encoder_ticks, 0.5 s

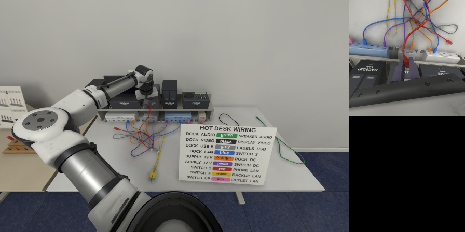R joints -63 107 91 94 -95 -80 -54, 807 154 215, 22 9 -97, -38 93 0, 13. Torso joints 651. Base. Head 0 43. Camera 253 0 648, 73 0 -68, 0 -100 0
1337,3262,3083,3116,965,1141,1429,13,651,0,0,2048,2047,2537

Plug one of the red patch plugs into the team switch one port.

1435,3195,3147,3153,1035,1213,1447,0,649,0,0,2048,2047,2537
